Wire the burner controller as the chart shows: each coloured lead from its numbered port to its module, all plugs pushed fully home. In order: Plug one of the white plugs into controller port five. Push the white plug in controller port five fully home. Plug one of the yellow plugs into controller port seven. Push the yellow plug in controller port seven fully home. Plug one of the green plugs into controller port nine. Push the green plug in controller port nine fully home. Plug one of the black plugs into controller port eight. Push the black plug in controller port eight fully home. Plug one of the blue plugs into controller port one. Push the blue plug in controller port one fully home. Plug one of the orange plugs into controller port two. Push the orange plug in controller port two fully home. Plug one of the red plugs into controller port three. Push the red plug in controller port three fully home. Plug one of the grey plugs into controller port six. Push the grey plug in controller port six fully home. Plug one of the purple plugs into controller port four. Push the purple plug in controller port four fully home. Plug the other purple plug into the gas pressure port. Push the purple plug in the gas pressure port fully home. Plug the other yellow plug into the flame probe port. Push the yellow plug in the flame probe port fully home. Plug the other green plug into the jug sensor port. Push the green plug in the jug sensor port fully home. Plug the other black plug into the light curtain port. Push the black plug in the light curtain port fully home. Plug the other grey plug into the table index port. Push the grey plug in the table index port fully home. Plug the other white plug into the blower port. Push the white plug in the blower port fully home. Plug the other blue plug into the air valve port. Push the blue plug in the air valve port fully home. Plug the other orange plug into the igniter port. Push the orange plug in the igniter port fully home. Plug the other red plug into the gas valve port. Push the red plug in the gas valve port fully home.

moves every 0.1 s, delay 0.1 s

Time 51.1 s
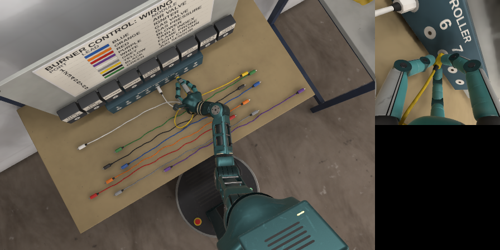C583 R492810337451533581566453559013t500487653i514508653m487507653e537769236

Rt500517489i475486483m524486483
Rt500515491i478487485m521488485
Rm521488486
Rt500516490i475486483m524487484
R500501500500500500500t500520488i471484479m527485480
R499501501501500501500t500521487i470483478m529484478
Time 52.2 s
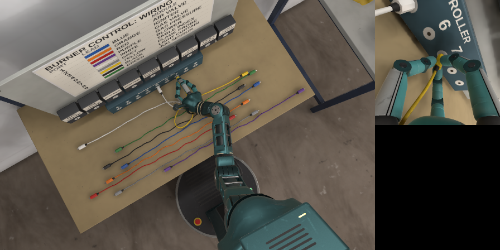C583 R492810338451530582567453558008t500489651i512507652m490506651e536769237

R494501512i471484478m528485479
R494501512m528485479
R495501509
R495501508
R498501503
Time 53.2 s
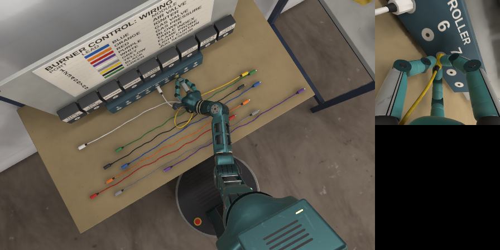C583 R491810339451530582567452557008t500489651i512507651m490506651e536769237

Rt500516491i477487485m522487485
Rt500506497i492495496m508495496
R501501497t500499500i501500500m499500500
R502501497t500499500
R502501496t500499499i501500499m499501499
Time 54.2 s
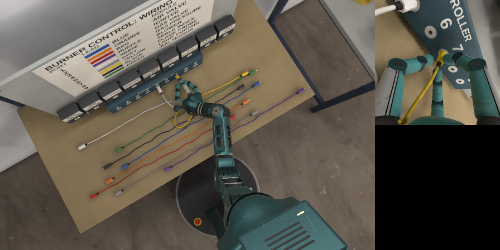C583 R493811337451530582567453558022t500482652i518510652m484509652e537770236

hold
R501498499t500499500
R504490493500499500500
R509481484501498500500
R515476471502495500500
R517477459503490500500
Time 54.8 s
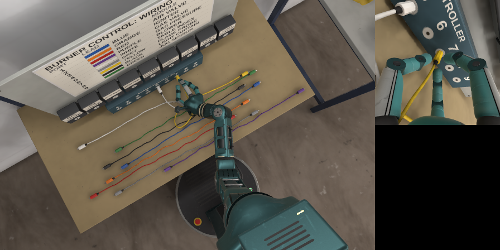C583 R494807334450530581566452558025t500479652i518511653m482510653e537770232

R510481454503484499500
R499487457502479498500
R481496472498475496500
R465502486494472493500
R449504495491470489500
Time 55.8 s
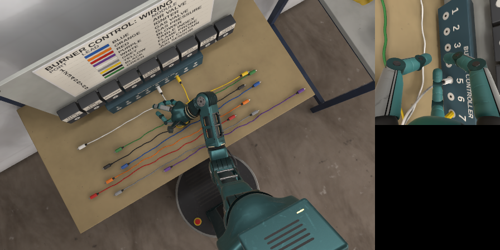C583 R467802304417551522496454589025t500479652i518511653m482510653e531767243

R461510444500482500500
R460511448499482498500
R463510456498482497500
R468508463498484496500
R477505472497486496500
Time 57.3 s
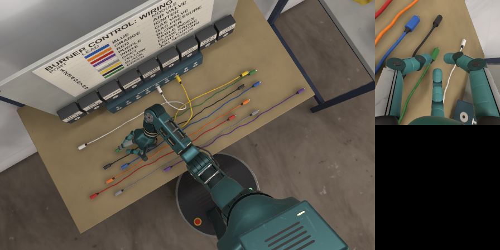C583 R433810266423556469442459570025t500479652i518511653m482510653e513763247

R484512497500488500500
R489514497
R494514497500498499500
R498510498
Rm499501500
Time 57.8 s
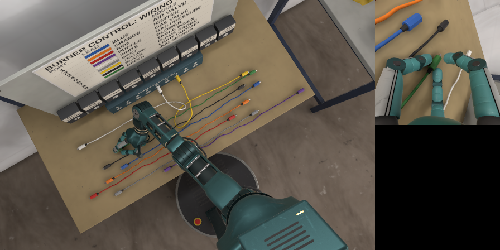C583 R427816265428555458433459561023t500481652i518511653m484509652e501753256

Rt500498501
Rm497501500
Rt500500502i497498500m501500501
Rt500502501i495497500m502499501
Rt500503501i495497500m502499501
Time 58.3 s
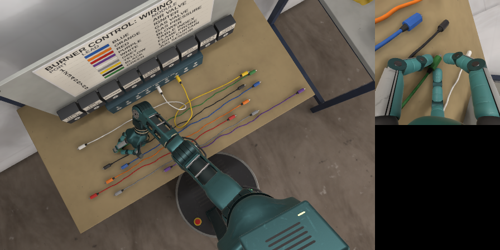C583 R427816265428555458433458561020t500483652i517510653m484509652e500752256

Rt500501500i498499499
Rt500503499i495497497m504498498
Rt500506497i491495494m509495495
Rt500509495i488493493m512493493
hold
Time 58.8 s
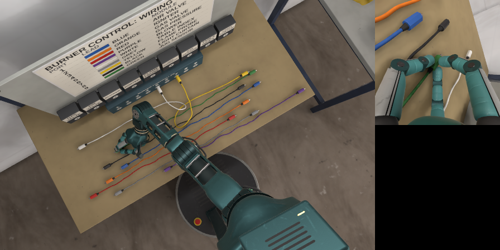C583 R427816265428555458433459561009t500485651i508505649m487508651e500753256

Rt500509496m512493494
Ri497498499
hold
R501501500
R504498502
R509494505
R517493510t500507497i499499499m509494495
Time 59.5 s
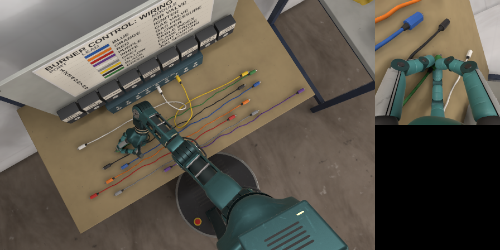C583 R428816265428556458432459561006t500486651i504502647m487507651e500753256

R523494512500501501500t500505497i501500500m507496496
R523494505501504504500
R520491496501509508500
R521484490501513513500t500506498i499500500m508495496
R525476488501517517500t500507497m509494495
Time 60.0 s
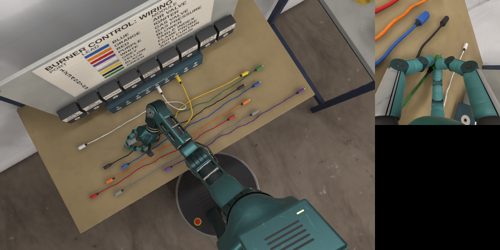C583 R438812268421551465441454566007t500485651i504502647m487507651e512761250

R530467486502518519500t500509496i497498498m510494494
R533460484501518520500m511493494
R535454484501518519500
R535453485500517516500
R535457490500516512500
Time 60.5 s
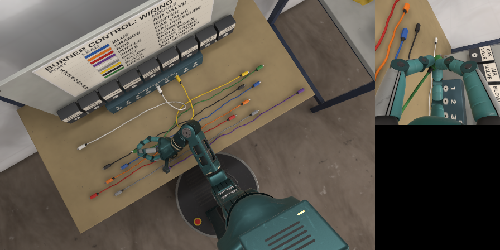C583 R454792261403524494481439577006t500485651i504502647m487507651e535771223

R536466499499515508500
R537483516498516503500
R537498531497517498500
R536508542496518496500
R536511546496519496500
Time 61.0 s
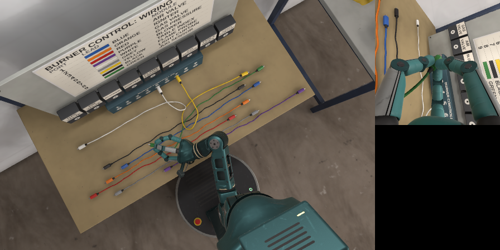C583 R473781268404519522507441580006t500485651i504502647m487507651e540770206

R538510546497521498500
R541506546499523499500
R544500544499524498500
R545496541498523498500
R547493539496522497500
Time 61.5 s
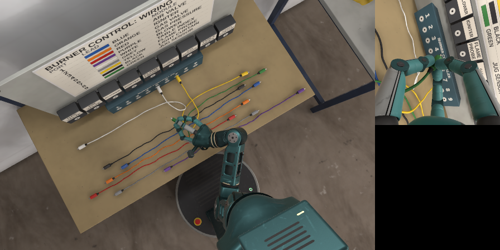C583 R493784292419523554534443575006t500485651i504502647m487507651e537771209

R547494539494520495500
R543501542491517495500
R535511547490515495500m510493494
R525520550489513496500t500507497i499499500m508494496
R516526552489511496500t500508496i498498499m509493495
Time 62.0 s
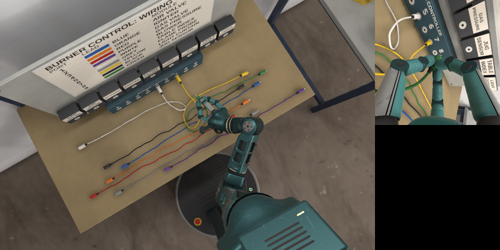C583 R515785314441537572552449569006t500485651i504502647m487507651e539771222

R508531552489510497500t500509496i497498498m510493494
R502533551490509496500m510493494
R496531545492507496500m510493494
R493527538493505496500m510492494
R492522527m510492494
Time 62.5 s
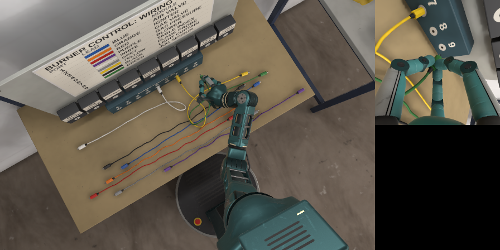C583 R517801340455553572559458569005t500486651i503502647m487507651e543767243

R492516519498502498500m510492494
R495508509m510492494
R498502503m510492494
Rt500505498i501500501m506495497
Ri501500501m506495497
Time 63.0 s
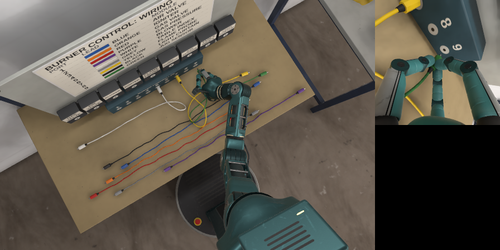C583 R515807346458556571560459568005t500486652i503502647m487507651e542764252

Rt500506497i500499500m507494496
R498500503501500501500t500507497i499499499m508493496
R497501505502500502500t500508496i498498498m509493495
R496500506503500502500m509493496
R496500506503500502500i498498499m509493495
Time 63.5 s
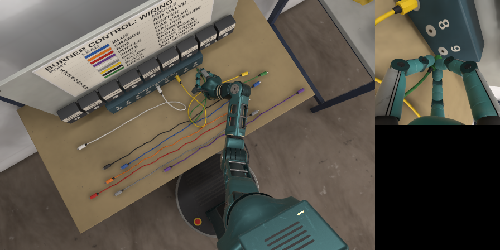C583 R514807348457554572561458568006t500485652i503502647m487507652e542764252

R496500506i499498499m509493495
R497501505m509492495
R498500503m509492495
R499500503m509492495
Rt500509496i497498498m510491494
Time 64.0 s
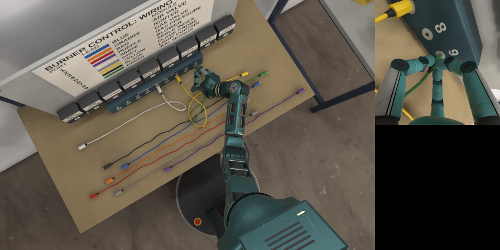C583 R513807350456552573561458567005t500485652i503502647m487507652e542763254

R498500503t500511495i496497497m512490492
Rt500512495i495496497m513489492
R498500504i495496497m513489492
R498500504i495496497m513489492
R497500505m513489492
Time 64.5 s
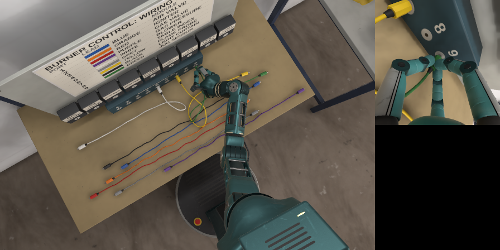C583 R512807350456552573561458567005t500486652i503502647m487507652e542763255

R496501506m513489492
R496501507m513489492
Rm513489492
Rt500512494i496497497m513489492
Ri497498498m513489492
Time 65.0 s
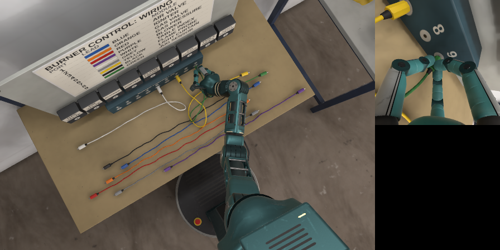C583 R512807351456552573561458567003t500486652i501501646m487507652e542763256

Ri498498499m513489492
Ri496498498m514492492
hold
R498501501
R498501502
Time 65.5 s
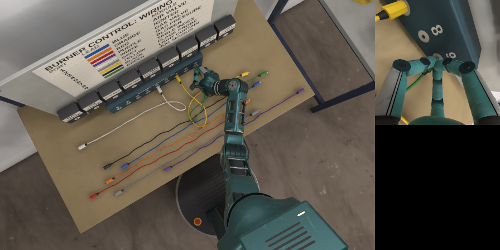C583 R512807352456552574561458566000t500488651i501500646m490506651e541762256

hold
R497501503
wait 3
R499502500t500508496i498499499m511493493
R500502499501499500500t500501499i506503503m504498497
R500502498503499502500t500493501i515509506m495503500
R500502498506500504500t500490502i517510507m491505502
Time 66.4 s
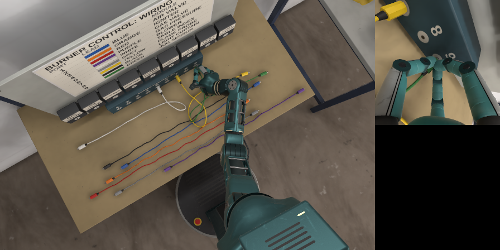C583 R512807352456551574561457566000t500488651i501501646m490506651e541762256

R501502497507500504500t500489502m491505502
R501502497507500504500i507504502m492505502
R502503497507500504500t500498500m497501500
R503506495506501504500
R503507494505500503500t500501500m501499500
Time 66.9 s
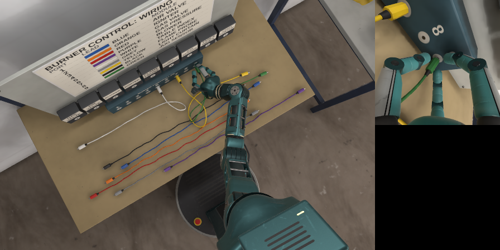C583 R512808351453540579564454562029t500477652i519511653m480512653e542764253

R503505495505500502500
R502503497
R501502499501500501500
hold
R500500500
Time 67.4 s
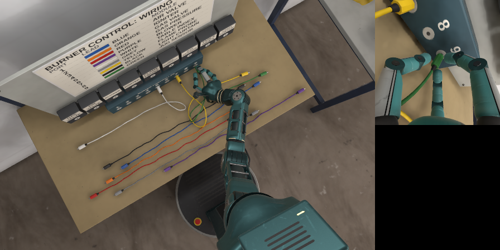C583 R513810349451533581566453558028t500478652i519511653m481511653e543765250

Rt500502500i497498500m503498500
R499502499t500505500i495497500m505497500
R499504499
Rt500505500i495497500m505497500
Rt500505500i495497500m505497500
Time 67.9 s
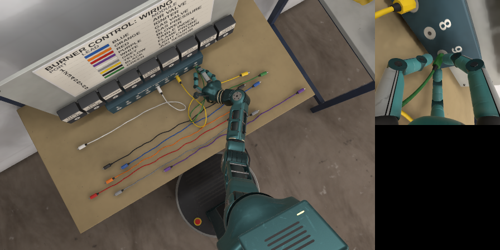C583 R513811349451533581566453559019t500482652i515509653m485509653e543765250

Rt500505500i499500499m505497499
Rt500502500i500500499m501499499
Rt500508496i487492493m512493493
Rt500515491i477487486m520488486
Rt500516491i476486485m522488486
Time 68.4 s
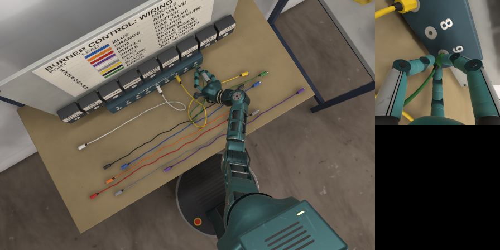C583 R513811349451533581566453559012t500486653i514508653m488507652e543765250

hold
R500501500t500517490i475485483m523487484
Rt500519488i472484480m526485481
Rt500521486i470482477m528484478
R500501502499498499500t500521487
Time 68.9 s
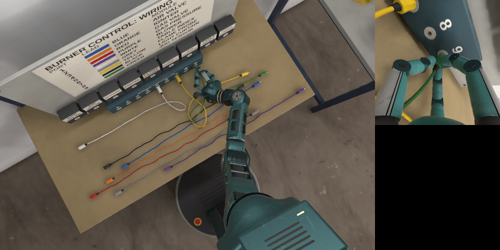C583 R513810349451532581566453558009t500488651i513507652m490506652e543765250

R499500504498497499500
R498501505
R496501507499499499500
R495501509
R494502511
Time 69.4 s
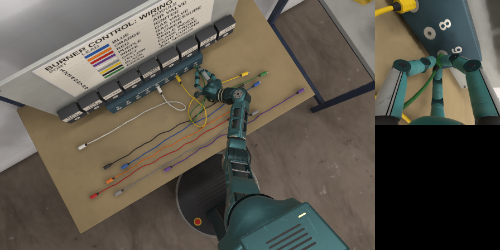C583 R513810350449534579564453561008t500488651i512507652m490506651e543764253

R493502512
R493502512
hold
R495501509
R498502504
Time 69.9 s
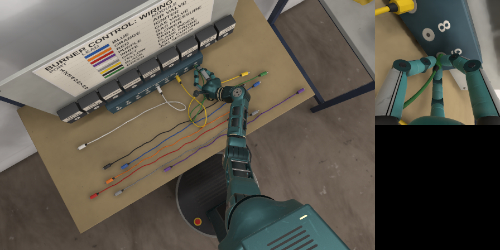C583 R512810351449534579564453561008t500488651i512507652m490506651e543763255

R501502499
R501501498
R501501498
hold
hold
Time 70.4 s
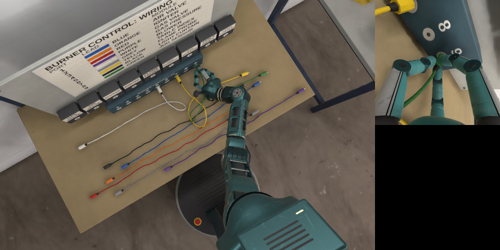C583 R512810351449534579564453561008t500488651i512507652m490506651e543764253

Rt500518489i472484480m525486481
R501502498t500508495i485491490m513493491
R501502497t500496500i500500498m498501499
R502502496t500491501i505503500m492504501
R503501495t500491501i505503500m492505501
